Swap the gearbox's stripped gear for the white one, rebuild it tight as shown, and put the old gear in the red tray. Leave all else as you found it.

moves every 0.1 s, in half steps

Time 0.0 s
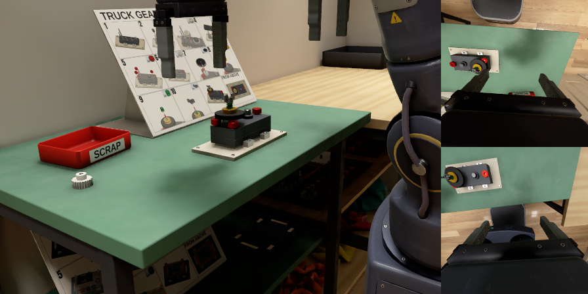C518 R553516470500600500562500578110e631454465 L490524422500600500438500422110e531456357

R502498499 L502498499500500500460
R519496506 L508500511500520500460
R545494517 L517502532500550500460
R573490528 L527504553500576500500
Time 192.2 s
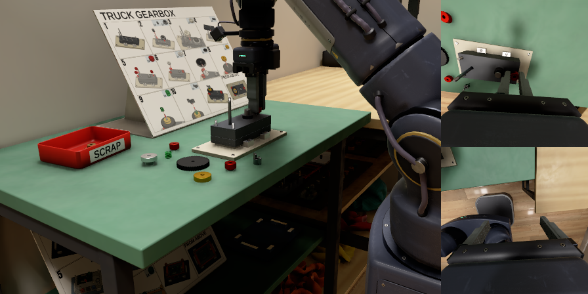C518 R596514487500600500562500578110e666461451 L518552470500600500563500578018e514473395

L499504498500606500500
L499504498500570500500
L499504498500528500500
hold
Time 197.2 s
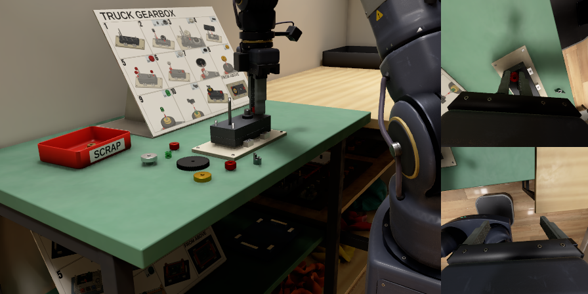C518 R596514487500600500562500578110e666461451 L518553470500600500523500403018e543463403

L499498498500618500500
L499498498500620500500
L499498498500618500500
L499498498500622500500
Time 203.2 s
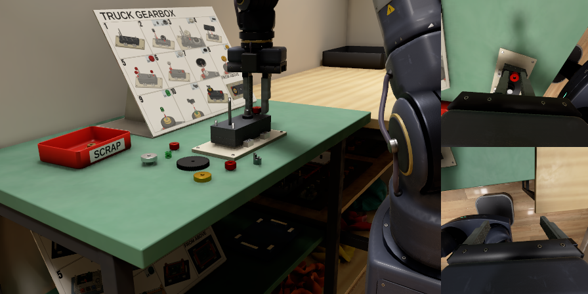C518 R596514487500600500562500578110e666461451 L518553470500600500590500457023e551463406

L500498497500534500500
L500498497500568500500
L500498497500600500500
L500498497500616500494
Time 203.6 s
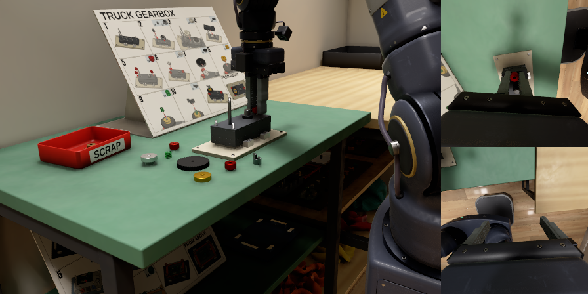C518 R596514487500600500562500578110e666461451 L518553470500600500554500416018e546463404

L500498497500618500500
L499498498500620500500
L499498498500620500500
L499498498500620500500
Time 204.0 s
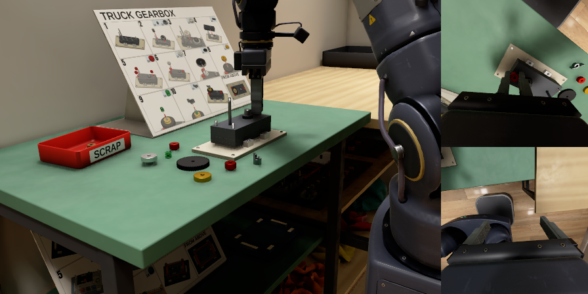C518 R596514487500600500562500578110e666461451 L518553470500600500470500405018e539463401

L499498498500618500500
L499498498500620500500
L499498498500620500500
L499498498500618500500
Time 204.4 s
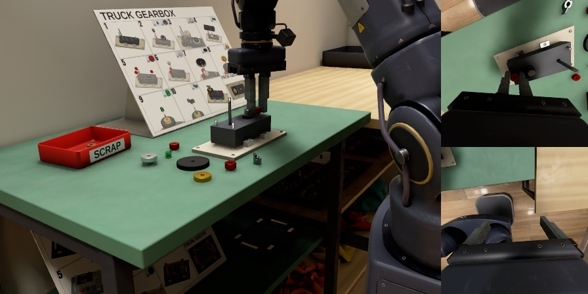C518 R596514487500600500562500578110e666461451 L518553470500600500408500462018e532465399

L500498500500620500500
L500498500500620500500
L500498500500618500500
L500498500500620500500
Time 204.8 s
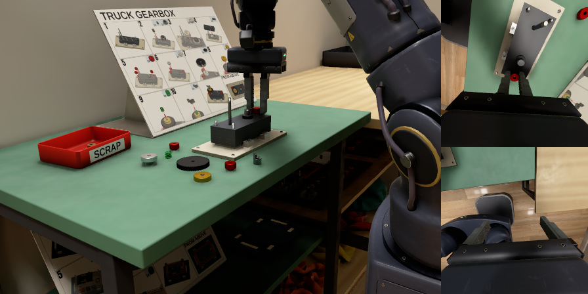C518 R596514487500600500562500578110e666461451 L518553470500600500412500547018e525467397

L502498499500620500500
L502498499500620500500
L502498499500620500500
L502498499499620498500
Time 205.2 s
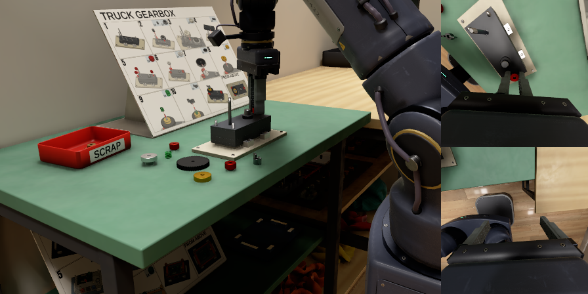C518 R596514487500600500562500578110e666461451 L518553470499600500479500598018e519470396

L502498499499618498500
L502498499500622497500
L502498499502622499500
L500498497500620500500
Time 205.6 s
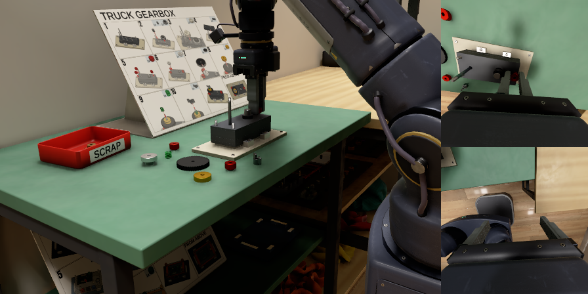C518 R596514487500600500562500578110e666461451 L518553470500600500562500579018e513474395

L500498497500612500500
L500498497500572500500
hold
L500498497500504500500
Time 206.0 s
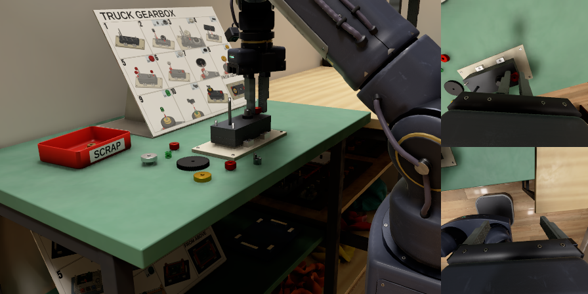C518 R596514487500600500562500578110e666461451 L518553470500600500589500546018e510476395

hold
L500498497500500500510
L500498497500496500506
L500498497500490500500
L500498497500480500500
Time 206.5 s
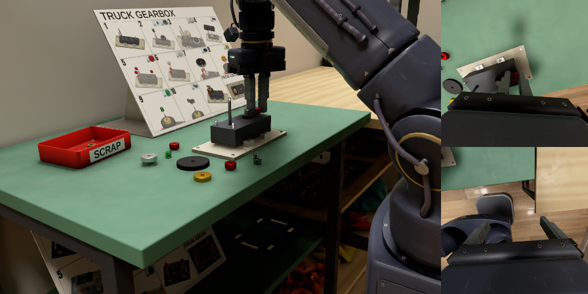C518 R596514487500600500562500578110e666461451 L518553470500600500587500550021e510476395

L500498497500466500500
L500498497500432500500
L502498499502400499500
L502498499502384499500
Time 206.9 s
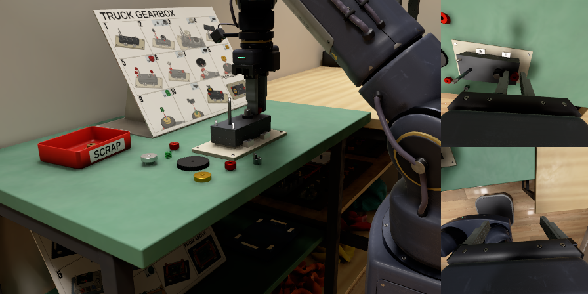C518 R596514487500600500562500578110e666461451 L518553470500600500547500588024e513474395

L500498497500382500500
L500498497500380500500
L502498499500380500500
L502498499500378500500
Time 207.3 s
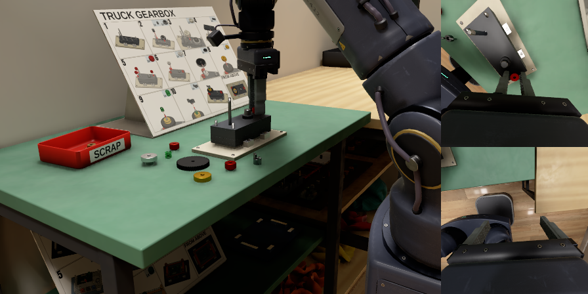C518 R596514487500600500562500578110e666461451 L518553470500600500462500593024e519470395

L500498497500380500500
L500498497500382500500
L499498498500380500500
L500498500500378500500
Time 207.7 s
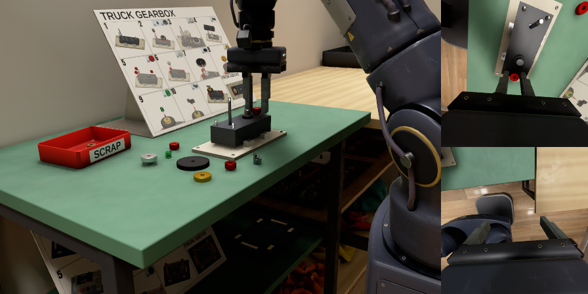C518 R596514487500600500562500578110e666461451 L518553470500600500405500531024e525467397

L500498497500378500500
L500498497500378500500
L500500497500380500500
L502500499500382500500
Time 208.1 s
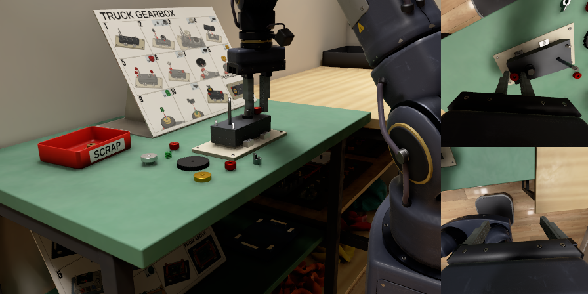C518 R596514487500600500562500578110e666461451 L518553470500600500416500446024e532465399

L500498497500382500500
L500498497500378500500
L500498497500380500500
L500500497500380500500
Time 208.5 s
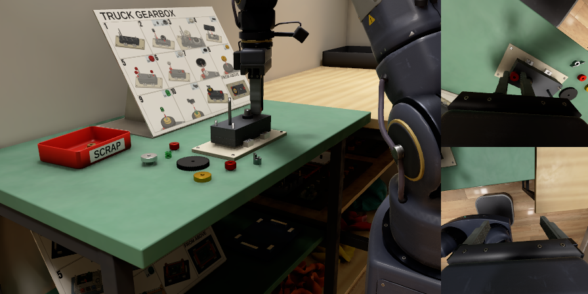C518 R596514487500600500562500578110e666461451 L518552470500600500488500401024e539463401

L499500498500382500500
L500500497500382500500
L502498499500382500500
L502498499501378502500
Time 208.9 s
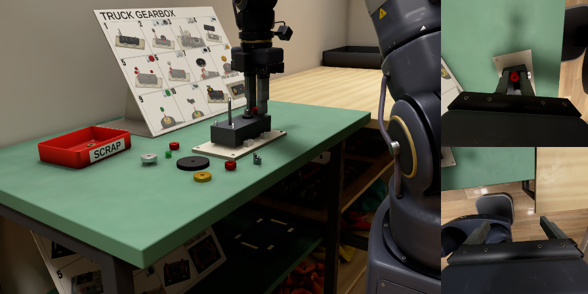C518 R596514487500600500562500578110e666461451 L518553470500600500568500427024e546463404

L500498497501388502500
L500498497500430500500
L500498497500472500500
hold
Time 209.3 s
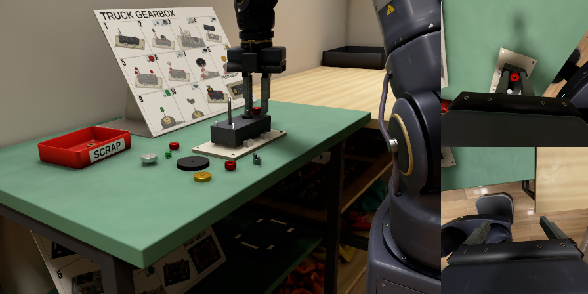C518 R596514487500600500562500578110e666461451 L518553470500600500592500462024e551463406

hold
L500498497500504500490
L500500497500510500500
L500500497500520500500
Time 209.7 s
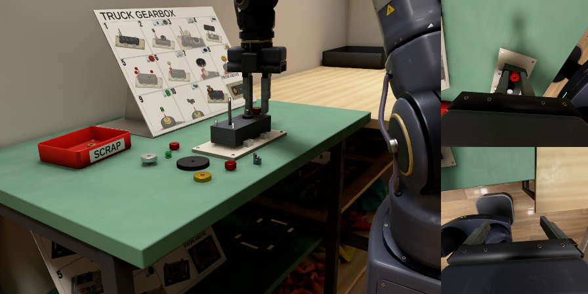C518 R596514487500600500562500578110e666461451 L518553470500600500590500457024e551463406

L500498497500534500500
L500498497500568500500
L500498497502600499500
L500498497502616499500
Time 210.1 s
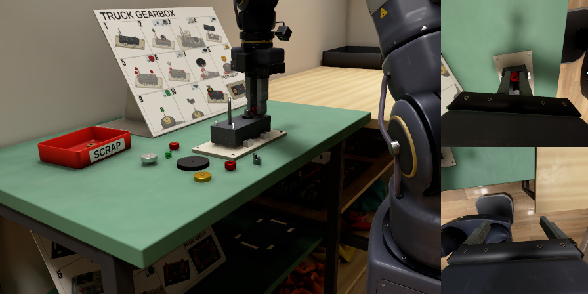C518 R596514487500600500562500578110e666461451 L518553470500600500553500415018e546463404

L500498497500620500494
L499498498500618500500
L499498498500620500500
L499498498500618500500
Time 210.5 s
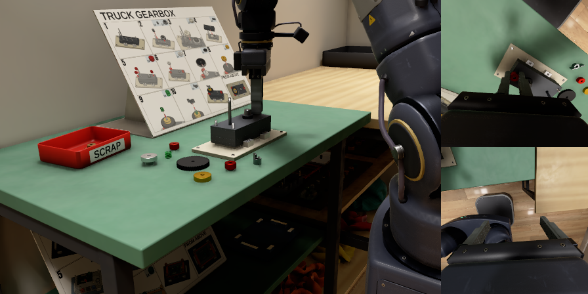C518 R596514487500600500562500578110e666461451 L518553470500600500470500405018e539463401

L499498498500620500500
L499498498500620500500
L499498498500620500500
L499498498500620500500
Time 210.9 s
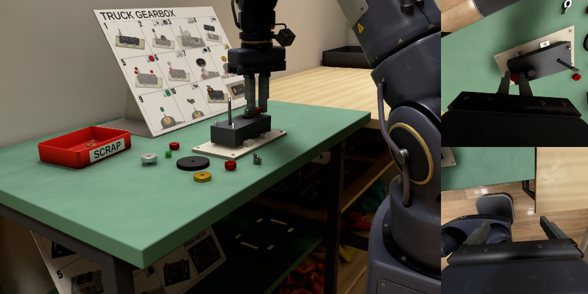C518 R596514487500600500562500578110e666461451 L518553470500600500407500463018e532465399

L499498498500618500500
L499498498500618500500
L500498500500618500500
L500498500500622500500
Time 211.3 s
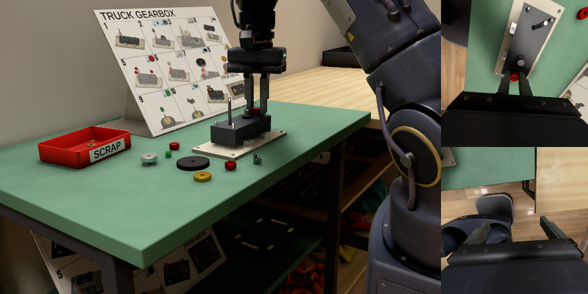C518 R596514487500600500562500578110e666461451 L518553470500600500412500547018e525467397

L502498499502620499500
L502498499502618499500
L502498499500618500500
L500498497500620500500
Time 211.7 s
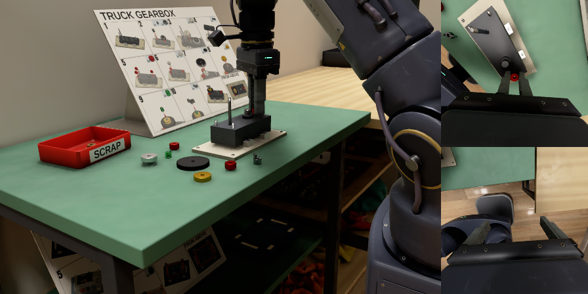C518 R596514487500600500562500578110e666461451 L518553470500600500480500598018e519470396

L500498497500622500500
L500498497500618500500
L500498497500622500500
L500498497500622500500
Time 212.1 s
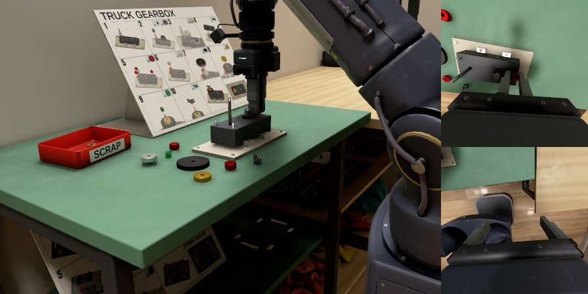C518 R596514487500600500562500578110e666461451 L518553470500600500563500578018e513474395

L500498497500612500500
L500498497500570500500
hold
hold
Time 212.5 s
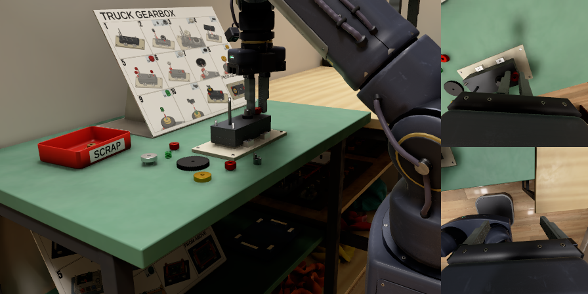C518 R596514487500600500562500578110e666461451 L518553470500600500589500546018e510476394

hold
L500498497500496500510
L500496497500490500506
L500496497500480500500
L500496497500466500500
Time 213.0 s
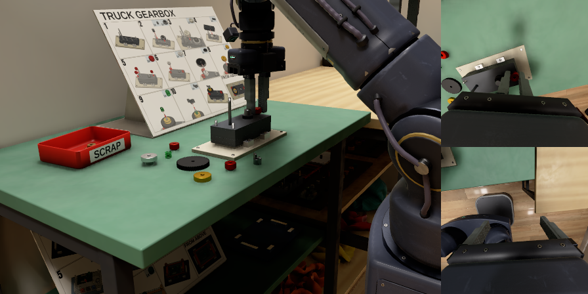C518 R596514487500600500562500578110e666461451 L518553470500600500585500552024e510476394

L500498497500434500500
L502500499500400500500
L502498499500384500500
L500498497500378500500
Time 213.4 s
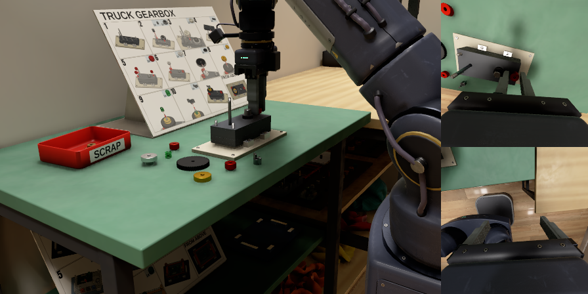C518 R596514487500600500562500578110e666461451 L518553470500600500538500592024e515473395

L500498497500378500500
L500498497500380500500
L500498500500382500500
L502498499500382500500
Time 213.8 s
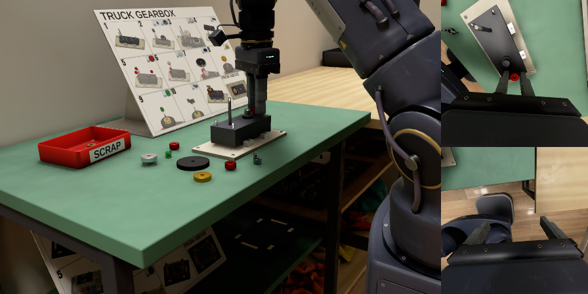C518 R596514487500600500562500578110e666461451 L518553470500600500453500588024e520469396

L500498497500380500500
L500500497500380500500
L500500497500378500500
L500498497500380500500
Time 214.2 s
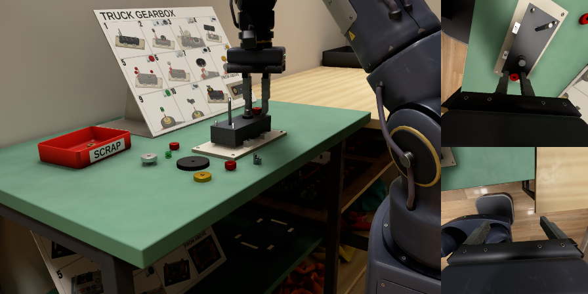C518 R596514487500600500562500578110e666461451 L518553470500600500402500520024e527466398

L500498497500382500500
L500498497500380500500
L500498497500380500500
L502498499500380500500
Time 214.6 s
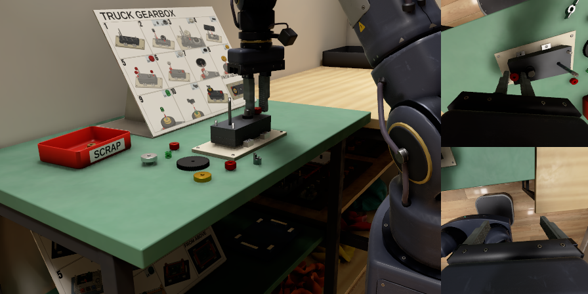C518 R596514487500600500562500578110e666461451 L518553470500600500422500438024e533464399

L502500499500380500500
L499498498500380500500
L499498498500382500500
L500498497500382500500
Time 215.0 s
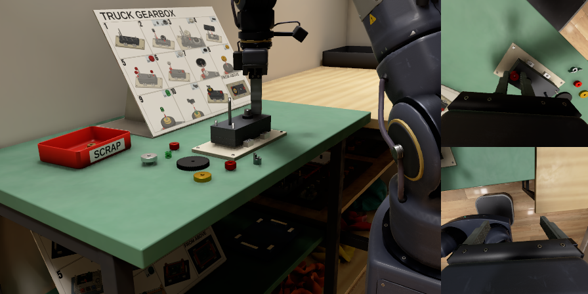C518 R596514487500600500562500578110e666461451 L518552470500600500499500400024e540463402

L500500497500382500500
L500500497500380500500
L500498497500380500500
L500498497498386501500
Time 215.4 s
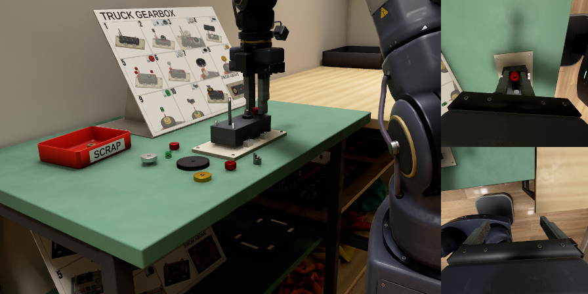C518 R596514487500600500562500578110e666461451 L518553470500600500575500434024e547463405

L502498499500428500500
L502498499501472502500
hold
hold
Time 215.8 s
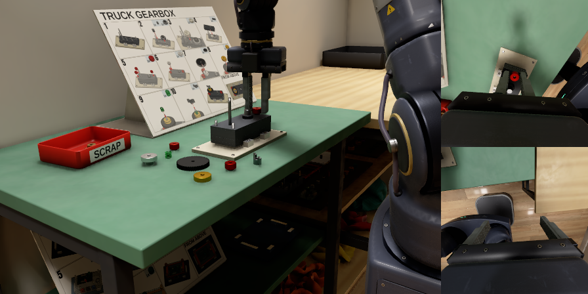C518 R596514487500600500562500578110e666461451 L518552470500600500592500462024e551463406

L500500497500506500486
L500500497500510500500
L500498497500520500500
L500498497500534500500
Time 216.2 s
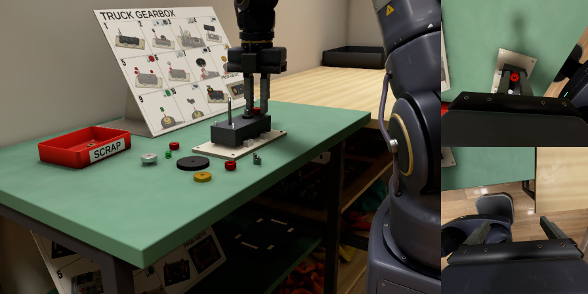C518 R596514487500600500562500578110e666461451 L518553470500600500589500455018e550463406

L500498497500566500500
L500498497500596500500
L500498497500612500500
L500498497500616500500
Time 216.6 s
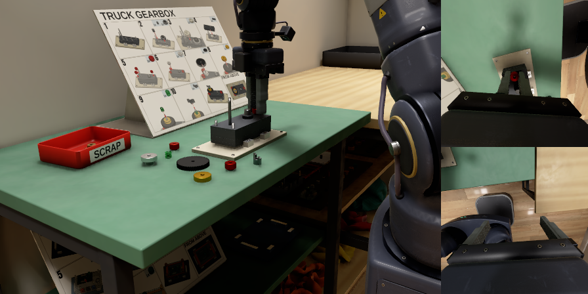C518 R596514487500600500562500578110e666461451 L518553470499600500546500411018e545463403

L500498497499616498500
L500498497499616498500
L500498497499614498500
L499498498500616500500
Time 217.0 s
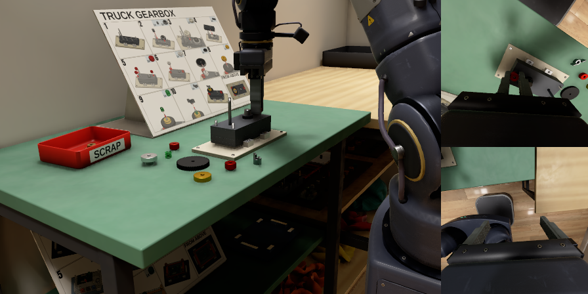C518 R596514487500600500562500578110e666461451 L518553470500600500464500407018e537464401

L499498498500616500500
L499498498500614500500
L499498498500616500500
L499498498500618500500
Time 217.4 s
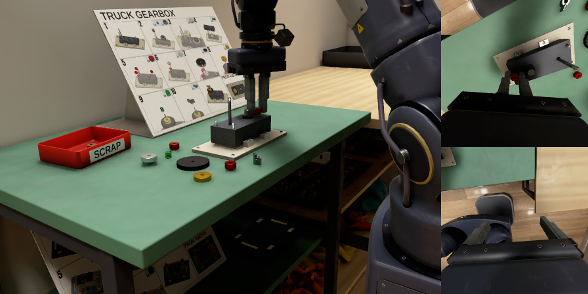C518 R596514487500600500562500578110e666461451 L518553470500600500406500467018e530465399

L500498497500614500500
L500498497500614500500
L500498497500616500500
L502498499500614500500
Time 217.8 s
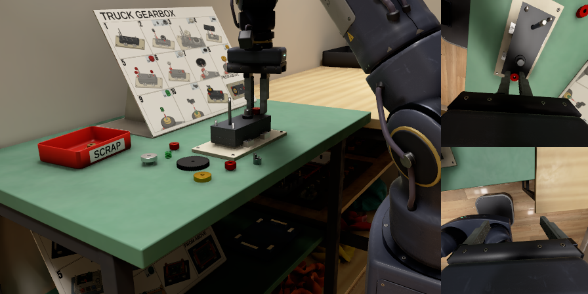C518 R596514487500600500562500578110e666461451 L518553470500600500412500548018e524467397

L502498499500616500500
L502498499500618500500
L500498497500618500500
L500498497500616500500
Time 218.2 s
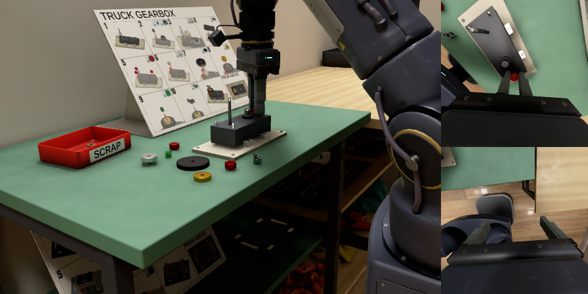C518 R596514487500600500562500578110e666461451 L518553470500600500478500598018e518470396

L500498497499616498500
L500498497499612498500
L500498497500490500500
hold
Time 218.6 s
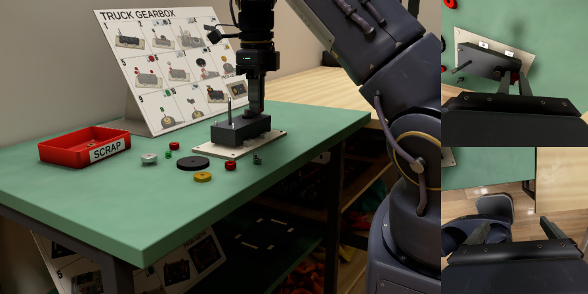C518 R596514487500600500562500578110e666461451 L518553470500600500528500596018e515473395

hold
hold
hold
L500498497500528500500
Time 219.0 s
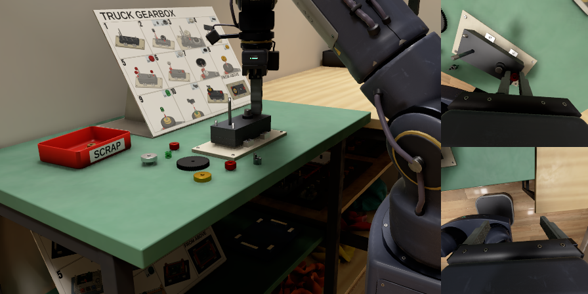C518 R596514487500600500562500578110e666461451 L518553470500600500518500598018e516472395

L500498497500558500500
L500498497500572500500
L500498497500570500500
L500498497500544500500
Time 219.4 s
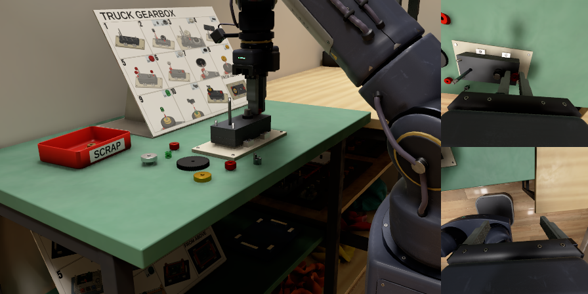C518 R596514487500600500562500578110e666461451 L518553470500600500560500580018e513474395

L500498497500520500500
hold
hold
L500498497500500500510
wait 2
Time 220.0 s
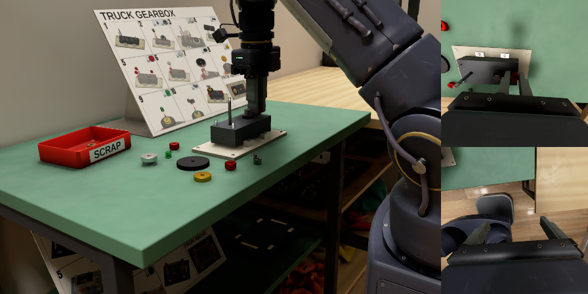C518 R596514487500600500562500578110e666461451 L518553470500600500563500578018e513474395

hold
hold
hold
L500496497
L500484497
